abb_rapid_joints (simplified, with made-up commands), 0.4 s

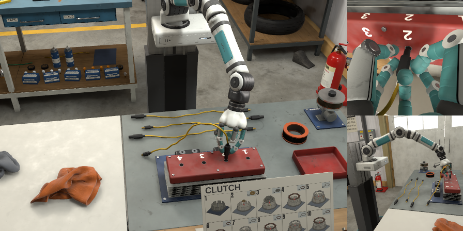R joints -12 60 62 -27 41 -4, 830 86 164, 37 -23 -90, 80 58 18, 29, tips 0 -31 146, 26 -8 108, 10 13 150, 12 -17 93, -16 -8 151. Torso joints 784. Base. Camera 1893 -266 1164, -79 11 -61, 14 99 0
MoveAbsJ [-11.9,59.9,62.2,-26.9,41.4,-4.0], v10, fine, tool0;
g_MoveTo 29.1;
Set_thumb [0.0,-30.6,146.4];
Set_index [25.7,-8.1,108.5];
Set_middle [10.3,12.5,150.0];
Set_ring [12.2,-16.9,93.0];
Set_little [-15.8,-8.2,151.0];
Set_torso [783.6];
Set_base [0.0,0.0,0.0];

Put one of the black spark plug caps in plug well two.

MoveAbsJ [-11.5,61.1,59.0,-23.1,44.7,-8.0], v40, fine, tool0;
g_MoveTo 14.1;
Set_thumb [0.0,-30.7,146.4];
Set_index [25.7,-8.2,108.4];
Set_middle [2.5,4.3,144.4];
Set_ring [12.2,-16.8,93.0];
Set_little [-5.7,-1.8,146.1];
Set_base [0.0,-0.1,0.0];
